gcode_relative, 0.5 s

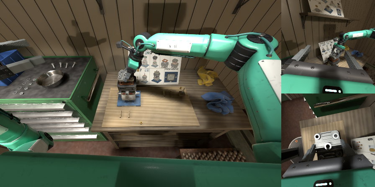R 593 108 249, -3 46 -89, 100 5 0, 78. L 416 352 481, 79 -61 -7, -61 -78 -10, 110. Base. Head 2 50. Camera 132 5 640, 64 3 -77, 4 -100 0

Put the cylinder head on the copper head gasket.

T1 G91 G1 X-0.2 Y0.4 Z-20.8 A0.0 B0.0 C0.0 S67.9
